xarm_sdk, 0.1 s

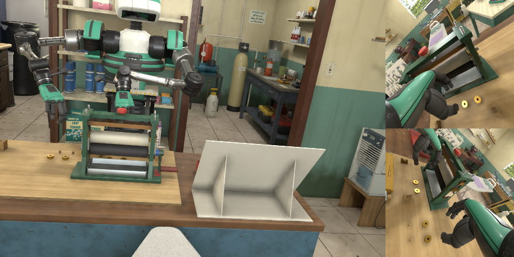R 475 -265 192, 1 -1 -100, 70 71 0, 42, tips 15 19 124, 24 75 126, 7 75 125, -10 40 66, -21 39 60. L 454 -20 183, 0 0 -100, -98 -17 0, 41, tips 15 -19 124, 23 -75 125, 6 -75 125, -10 -40 66, -21 -39 60. Base. Camera 1789 88 630, -94 14 -31, 11 99 12
right.set_servo_cartesian([475.0, -264.6, 191.9, 179.9, 0.6, 135.3])
right.set_gripper_position(369)
right.move_thumb(14.8, 18.6, 124.4)
right.move_index(23.9, 75.1, 125.5)
right.move_middle(6.6, 75.4, 125.3)
right.move_ring(-9.8, 40.3, 65.9)
right.move_little(-21.2, 39.0, 59.7)
left.set_servo_cartesian([454.1, -20.4, 182.6, -180.0, 0.2, -80.0])
left.set_gripper_position(367)
left.move_thumb(15.3, -18.6, 124.2)
left.move_index(23.5, -74.8, 124.9)
left.move_middle(6.5, -75.3, 125.2)
left.move_ring(-9.9, -40.2, 66.0)
left.move_little(-21.4, -39.0, 59.7)
base.move(0.0, 0.0, 0.0)

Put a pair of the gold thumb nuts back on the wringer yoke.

right.set_servo_cartesian([471.5, -281.3, 140.6, 179.9, 0.7, 135.2])
right.set_gripper_position(370)
right.move_thumb(14.9, 18.4, 124.4)
right.move_index(24.1, 75.4, 125.7)
right.move_middle(6.6, 75.6, 125.3)
right.move_ring(-9.8, 40.3, 66.0)
right.move_little(-21.0, 39.0, 59.8)
left.set_servo_cartesian([456.5, -39.6, 136.3, -179.8, -0.1, -80.1])
left.set_gripper_position(368)
left.move_thumb(15.4, -18.3, 124.3)
left.move_index(23.5, -75.0, 125.0)
left.move_middle(6.5, -75.5, 125.2)
left.move_little(-21.2, -39.0, 59.8)
